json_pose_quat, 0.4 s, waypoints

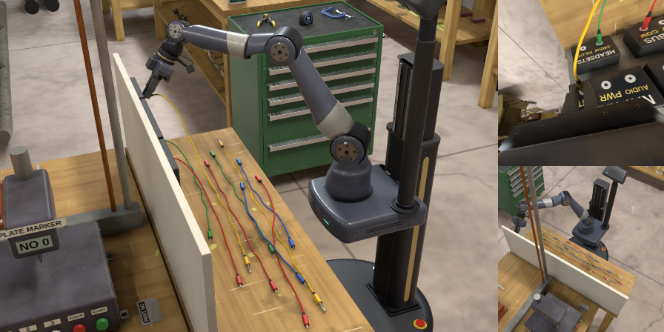R 616 -341 205, 56 1 -83, 0 100 1, 11. Base. Camera 890 1478 1051, -27 -80 -53, -94 33 -3
{"arm": {"position": [0.616, -0.341, 0.205], "rotation": [0.293, 0.000, 0.956, 0.004], "gripper": 0.011}, "base": [0.000, 0.000, 0.000]}

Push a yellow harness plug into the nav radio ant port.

{"arm": {"position": [0.629, -0.341, 0.205], "rotation": [0.302, 0.003, 0.953, 0.005], "gripper": 0.000}}
